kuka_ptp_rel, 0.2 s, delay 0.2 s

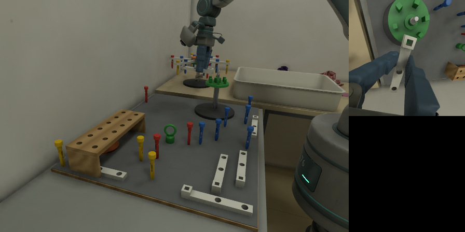R joints 36 36 84 9 62 -15, 543 -331 197, 6 13 -99, 42 90 14, 21. Torso joints 142. Base. Camera 485 648 409, 15 -90 -41, -98 -18 3

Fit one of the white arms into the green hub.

PTP_REL {A1 0.10, A2 0.63, A3 0.06, A4 0.18, A5 -0.05, A6 -0.19}
GRIP(8.8)
